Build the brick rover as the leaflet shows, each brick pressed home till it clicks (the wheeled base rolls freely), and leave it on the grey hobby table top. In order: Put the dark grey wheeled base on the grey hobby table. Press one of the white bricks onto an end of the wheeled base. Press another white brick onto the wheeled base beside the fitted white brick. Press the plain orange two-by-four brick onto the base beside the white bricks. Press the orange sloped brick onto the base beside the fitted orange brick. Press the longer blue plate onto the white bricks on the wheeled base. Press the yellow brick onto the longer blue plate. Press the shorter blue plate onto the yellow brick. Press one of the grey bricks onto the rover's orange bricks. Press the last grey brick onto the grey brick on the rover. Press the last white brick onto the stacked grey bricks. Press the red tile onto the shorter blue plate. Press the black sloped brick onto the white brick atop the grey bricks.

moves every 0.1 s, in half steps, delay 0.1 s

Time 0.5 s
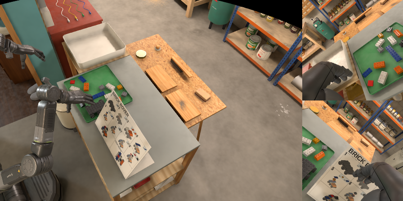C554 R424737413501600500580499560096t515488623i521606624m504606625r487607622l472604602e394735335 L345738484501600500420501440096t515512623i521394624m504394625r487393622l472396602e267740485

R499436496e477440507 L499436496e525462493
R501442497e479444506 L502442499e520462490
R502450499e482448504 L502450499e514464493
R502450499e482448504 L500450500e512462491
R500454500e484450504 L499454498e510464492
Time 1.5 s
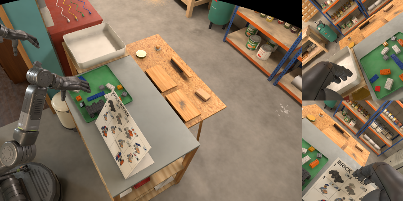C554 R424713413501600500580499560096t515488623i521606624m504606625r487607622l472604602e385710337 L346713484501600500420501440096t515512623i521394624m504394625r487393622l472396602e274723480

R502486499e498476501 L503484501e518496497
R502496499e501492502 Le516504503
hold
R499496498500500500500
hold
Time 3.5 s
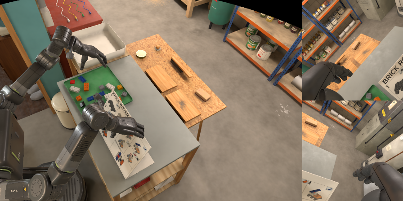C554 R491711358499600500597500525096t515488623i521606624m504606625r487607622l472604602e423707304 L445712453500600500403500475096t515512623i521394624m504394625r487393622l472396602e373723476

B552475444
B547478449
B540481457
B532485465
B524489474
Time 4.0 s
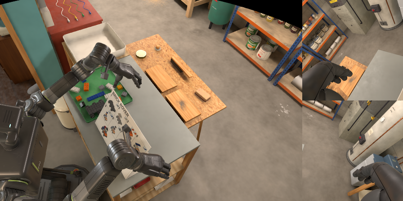C554 R516711320499600501600501506096t515488623i521606624m504606625r487607622l472604602e439707278 L489712422500600500400500494096t515512623i521394624m504394625r487393622l472396602e428723457

B515493483
hold
hold
hold
hold
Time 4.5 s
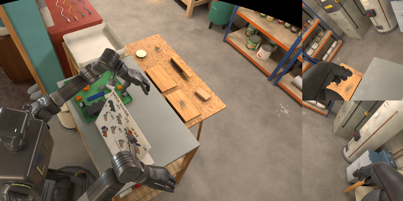C554 R518711314500600500600500503096t515488623i521606624m504606625r487607622l472604602e441707274 L493712417500600500400500497096t515512623i521394624m504394625r487393622l472396602e435723453

hold
hold
hold
hold
hold
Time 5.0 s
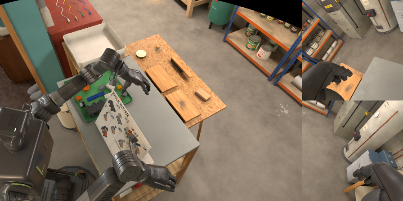C554 R518711314500600500600500503096t515488623i521606624m504606625r487607622l472604602e441707275 L494712417500600500400500497096t515512623i521394624m504394625r487393622l472396602e435723453

hold
hold
hold
hold
Li501500500r500508501l500501501
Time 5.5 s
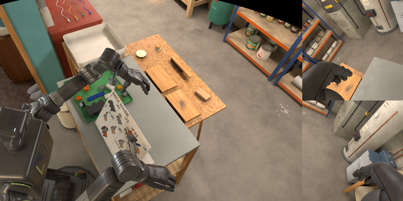C554 R518711314500600500600500503096t515488623i521606624m504606625r487607622l472604602e441707275 L494712417500600500400500497096t515512623i521394624m504394625r487393622l472396602e435723453

Li502500500m501500500r500538496l502520507
Lm502500500r502563471l505552499
Li502500500r502555450l507563471
Lr502528451l505543452
Lr501505472
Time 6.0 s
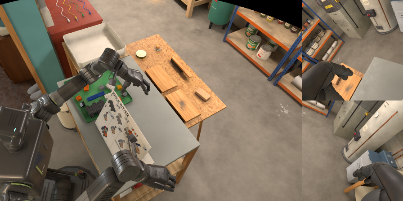C554 R518711314500600500600500503096t515488623i521606624m504606625r487607622l472604602e441707275 L494712417500600500400500497096t515512623i523395624m506394625r489459585l478457590e435723453

Ll501500484
Lr500500497l501500498
L486504507500504500500t500495501i500508501m500506500r500500498l500499497e489504517
L468514523500512500500t500489501m500511500l500499497e469508543
L441526543500522500500t500492501i500507501m500512500e438516579
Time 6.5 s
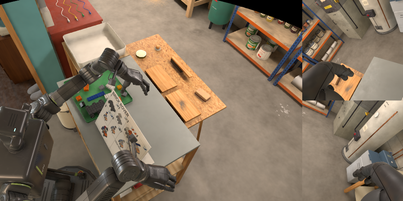C554 R518711314500600500600500503096t515488623i521606624m504606625r487607622l472604602e441707274 L492713419500600500400500500092t515507624i524401625m506399625r490460566l478461560e432723456

L419538562500532500500t500494500i500505500m500505500e405518601
L402548575500538500500t500498500i500501500e389532608
L395554580498542501500t500489501i500505500m500504500r500500499l500500498e386554600
L395558578498544501500t500498500i500501500m500502500r501500500l500500499
L399562574498544501500t500492501i500504501m500504500r500500499
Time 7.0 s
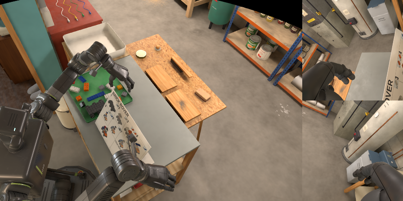C554 R518711314500600500600500503096t515488623i521606624m504606625r487607622l472604602e441707274 L471725435500600500404500529074t515496625i524407626m506407625r490460566l478461559e409732479

L402572571501542502500t500503500i500501500m501500500r500500501
L409580566500542500500i500500499
L410586563500542500500t500504499i500499499m500499500
L412588563498542501500
L414590562501542502500
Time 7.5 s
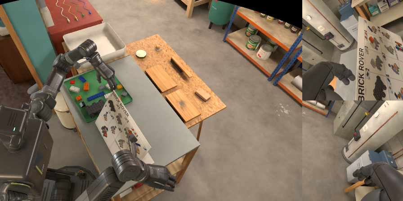C554 R518711314500600500600500503096t515488623i521606624m504606625r487607622l472604602e441707274 L452742450501600500418500557077t515499625i524407625m506408625r490460566l478461559e385745489

L416594561501542502500
L426600553500542500500e387512489
L441610543500540500500e403514485
L461622527500532500500
L481628513
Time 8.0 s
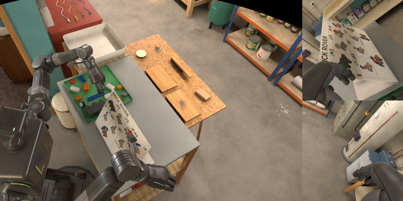C554 R518711314500600500600500503096t515488623i521606624m504606625r487607622l472604602e441707275 L434770464500600500443500582077t515499624i524407625m506407625r490460566l478461559e352750488

L493618503
L497596499
L499564498
L499534498
L499514498
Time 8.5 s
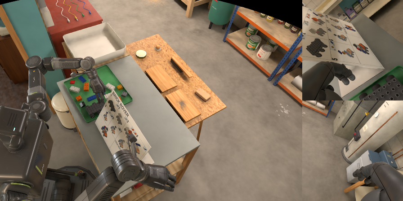C554 R518711314500600500600500503096t515488623i521606624m504606625r487607622l472604602e441707275 L433790464500600500445500583077t515499624i524407625m506407625r490460566l478461559e347749486

hold
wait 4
L500496496
hold
hold
L499496498
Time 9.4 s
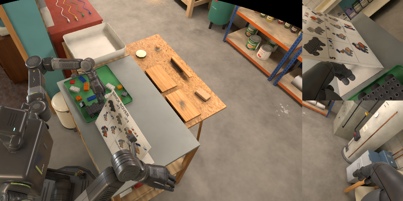C554 R518711314500600500600500503096t515488623i521606624m504606625r487607622l472604602e441707275 L433791464500600500445500583077t515499624i524407625m506407625r490460566l478461559e347749486

hold
hold
L501526497
L503556497
L500574496
L499570498e498504501
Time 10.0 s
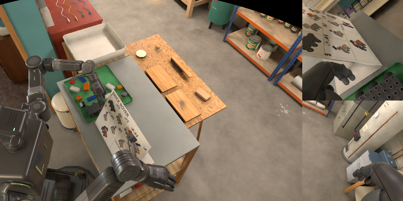C554 R518711314500600500600500503096t515488623i521606624m504606625r487607622l472604602e441707275 L434799464500600500445500583077t515499624i524407625m506407625r490460566l478461559e347748486

L499562498e503506501
L499554498
L499542498
L499528498
L499514498
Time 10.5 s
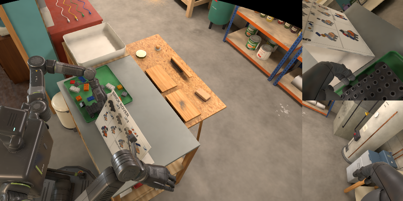C554 R518711314500600500600500503096t515488623i521606624m504606625r487607622l472604602e441707275 L434811464500600500445500583077t515499624i524407625m506407625r490460566l478461559e348749487

hold
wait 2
Lt500494500i500506500m500505500
hold
Lt500494500i500506500m500505500
Lt500494500i500506500m500505500
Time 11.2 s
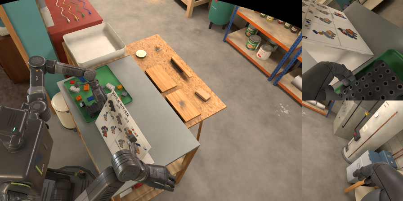C554 R518711314500600500600500503096t515488623i521606624m504606625r487607622l472604602e441707275 L434812464500600500445500583069t515495624i524412625m506411625r490460566l478461559e348749487

Lt500495500i500506500m500505500
Lt500495500i500506500m500505500
Lt500499500i500501500m501500500
Lt501482499i499508500m500507499r500500498
Lt502464493i499517498m500516496r500500497l501500497
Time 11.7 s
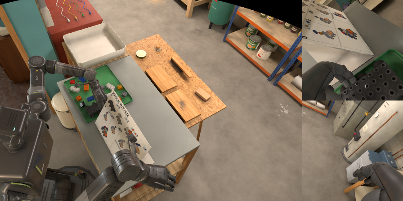C554 R518711314500600500600500503096t515488623i521606624m504606625r487607622l472604602e441707275 L434812464500600500445500583061t515492624i524416625m506415625r490460566l478461559e348749487

Lt504452486i498524496m499523494
L500486500i498524496r500500497
L504466505500496500500t504453485i498526495m499525493r500500497l501500498
L519450529500480500500i498527495l501500498
L541450564500456500500t504455485i498526495m499524493r500500497l500500498
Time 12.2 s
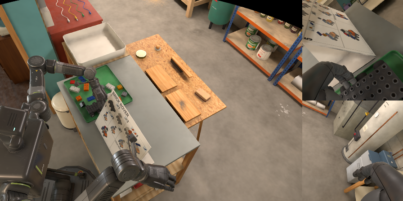C554 R518711314500600500600500503096t515488623i521606624m504606625r487607622l472604602e441707275 L435807466500600500441500581046t515483624i524422625m506422624r490460561l479461555e348749486

L560458597500436500500t505456483i498522495m500520494l500500498
L570460615500424500500
L574466620502420499500i498520496m500518495r500499497l500499498
L575470621502420499500
L574484620502420499500
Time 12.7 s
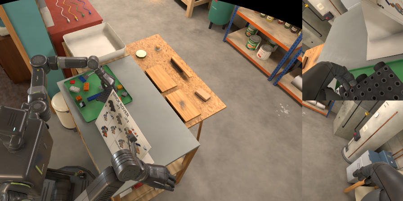C554 R518711314500600500600500503096t515488623i521606624m504606625r487607622l472604602e441707275 L450799491499600500406499535046t515483624i523423625m506423624r490459558l479460552e354748488

L575500621502420499500
L578514623502420499500r499499499l500499499
L575522621502420499500
L574530618504422499500
L568538609504424499500i499521495r500498499
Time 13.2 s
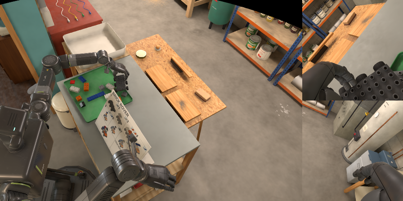C554 R518711314500600500600500503096t515488623i521606624m504606625r487607622l472604602e441707274 L467802518499600499402499478046t515483624i523422625m506423624r490459557l478459551e367749490

L553544585504440499500
L530548546504466499500
L511542517
L501526502502498499500
L498522501
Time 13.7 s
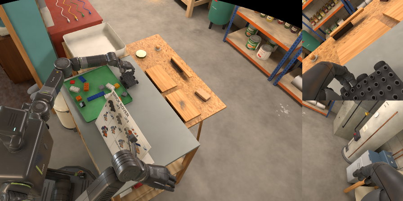C554 R518711314500600500600500503096t515488623i521606624m504606625r487607622l472604602e441707274 L476810532500600499415500447046t514483624i524423625m507422625r490457556l478459551e383754489

hold
Lt505457484i497522495m499521493
hold
hold
hold
